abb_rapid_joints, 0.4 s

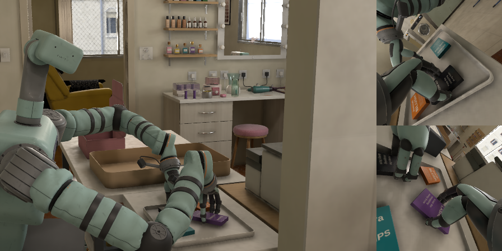R joints 63 29 -37 97 81 -93 38, 545 -10 23, 0 1 -100, 64 77 1, 44, tips 13 8 105, 17 65 105, 4 65 105. L joints 81 64 -72 116 103 -53 9, 459 82 16, 0 0 -100, -28 96 -1, 40, tips 13 -12 104, 18 -64 105, 3 -65 105. Torso joints 198. Base. Camera 210 -1362 567, 19 96 -20, 98 -20 1
T_ROB_R: MoveAbsJ [63.4,29.3,-37.3,97.2,80.7,-92.9,37.9], vmax, fine, tool0;
T_ROB_R: g_MoveTo 44.2;
T_ROB_R: Set_thumb [12.6,8.3,104.6];
T_ROB_R: Set_index [17.3,64.8,105.5];
T_ROB_R: Set_middle [3.5,65.4,105.3];
T_ROB_L: MoveAbsJ [80.7,63.7,-72.5,115.7,102.6,-53.1,8.5], vmax, fine, tool0;
T_ROB_L: g_MoveTo 39.8;
T_ROB_L: Set_thumb [12.8,-11.9,104.3];
T_ROB_L: Set_index [17.9,-64.0,105.1];
T_ROB_L: Set_middle [3.4,-64.6,104.9];
Set_torso [198.3];
Set_base [0.0,0.0,0.0];

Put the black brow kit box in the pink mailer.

T_ROB_R: MoveAbsJ [69.1,34.5,-35.3,101.5,90.4,-99.3,44.5], vmax, fine, tool0;
T_ROB_R: g_MoveTo 29.8;
T_ROB_R: Set_thumb [13.6,28.7,102.3];
T_ROB_R: Set_index [16.9,51.9,103.3];
T_ROB_R: Set_middle [3.7,58.8,104.0];
T_ROB_L: MoveAbsJ [81.6,64.3,-72.0,116.2,103.8,-53.7,8.8], vmax, fine, tool0;
T_ROB_L: g_MoveTo 24.7;
T_ROB_L: Set_thumb [13.6,-31.8,100.8];
T_ROB_L: Set_index [16.8,-50.1,102.5];
T_ROB_L: Set_middle [3.4,-56.8,103.8];
Set_base [0.2,-0.1,0.0];
